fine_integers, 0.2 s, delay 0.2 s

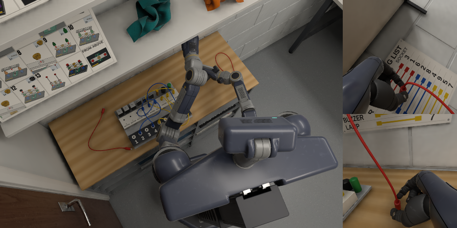R 573 -79 35, 1 74 -68, 96 19 22, 11, tips 15 28 125, 15 66 126, 6 43 74, -10 40 66, -22 39 59. L 623 -23 379, 72 11 -68, -67 37 -65, 2, tips 15 -35 124, 16 -58 125, 7 -45 63, -10 -43 56, -22 -42 51. Base. Camera -40 253 1444, 31 -10 -95, -29 -96 1
57340,-7898,3454,-15030,-20155,-8946,1135,1506,2832,12473,1538,6601,12594,613,4333,7394,-975,4050,6602,-2160,3947,5949,62300,-2330,37933,-13737,19316,-4656,165,1535,-3467,12411,1643,-5795,12538,670,-4469,6266,-1012,-4339,5552,-2208,-4216,5063,0,0,0

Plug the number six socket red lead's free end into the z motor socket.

57407,-8038,3472,-15034,-20155,-8947,952,1501,3138,12474,1531,6240,12591,603,4351,7360,-974,4050,6610,-2158,3956,5928,62302,-2336,37937,-13739,19317,-4656,12,1789,-5096,11877,1855,-4109,11854,660,-4435,6338,-1044,-4283,5561,-2170,-4215,5057,2,-9,-2
